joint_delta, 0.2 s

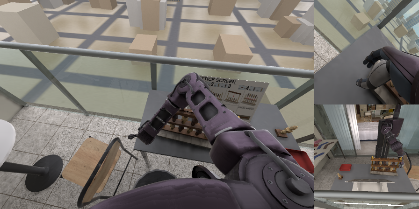R joints 76 13 -135 109 30 -78 143, 388 -36 74, -6 2 -100, 95 -32 -6, 39, tips 13 14 105, 20 65 105, 5 65 105, -8 34 55, -18 33 50. Torso joints 811. Base. Head -15 54. Camera 122 -19 723, 56 -15 -81, -25 -97 0

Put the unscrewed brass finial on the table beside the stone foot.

R617559482607460597339504t500498500i500502500m500502500r500500500l500500500 T501 B500500500
